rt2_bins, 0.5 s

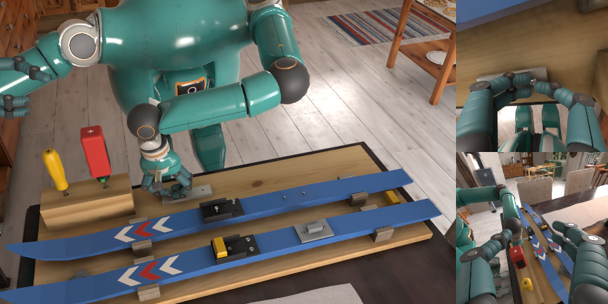R 430 -299 377, 32 89 -33, 94 -35 -3, 66, tips 0 -42 146, 12 41 147, -12 41 147. L 392 -89 28, -5 14 -99, -27 -96 -12, 2, tips 0 11 129, 12 -9 131, -12 -7 130. Base. Camera 1081 -134 740, -73 20 -65, 26 96 -1

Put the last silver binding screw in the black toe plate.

0 128 128 128 128 128 128 121 128 128 128 128 128 128 128 128 128 128 128 134 128 128 128 255 128 128 128 128 128 128 128 128 128 128 128 128
